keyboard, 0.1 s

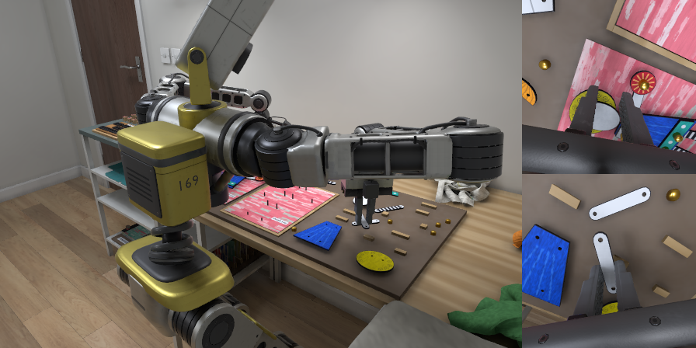R 237 490 835, 0 100 0, 100 0 4, 15. L -9 488 1229, 0 100 0, -52 0 -86, 27. Base. Camera 555, -1 40 92, 100 3 0

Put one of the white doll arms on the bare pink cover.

R> a15 w19 q7 x5
